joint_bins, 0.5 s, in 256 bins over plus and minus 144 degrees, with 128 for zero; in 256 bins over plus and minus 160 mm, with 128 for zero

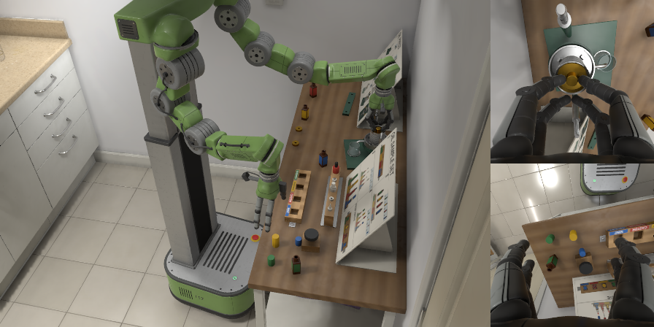R joints 20 -29 73 71 116 153 5, 413 -320 172, 0 0 -100, 0 100 0, 126, tips 18 -74 147, 18 74 147, -18 74 147, -18 -74 147. L joints 8 34 21 46 136 126 139, 636 279 138, 0 0 -100, -98 -20 0, 18, tips 18 16 147, 18 -18 147, -18 -9 146, -18 7 147. Torso joints 807. Base. Camera 835 -1353 1350, -33 68 -66, 92 39 -6

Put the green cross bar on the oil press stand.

128 128 128 128 128 128 128 255 128 128 128 128 128 128 128 128 128 128 128 128 128 127 131 128 125 133 125 45 128 129 128 128 127 128 128 122 128 128 137 128 128 128 128 128
